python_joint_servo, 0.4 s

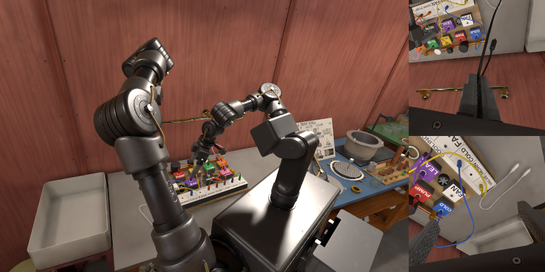R joints 120 28 -105 120 -62 9 137, 498 -114 274, 23 26 -94, -74 67 1, 110. L joints 145 6 -115 65 -70 51 112, 576 53 550, 28 -28 -92, 72 70 0, 3. Torso joints 720. Camera -86 460 922, 58 -63 -51, -70 -71 7
right.servo_j([2.103, 0.497, -1.832, 2.088, -1.075, 0.158, 2.392])
right.gripper.move(0.110)
left.servo_j([2.527, 0.097, -2.004, 1.134, -1.223, 0.889, 1.960])
left.gripper.move(0.003)
torso.move(0.720)

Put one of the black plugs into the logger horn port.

right.servo_j([2.051, 0.230, -1.827, 1.817, -1.113, 0.190, 2.461])
left.servo_j([2.510, -0.030, -2.026, 1.000, -1.221, 0.939, 1.964])
left.gripper.move(0.000)
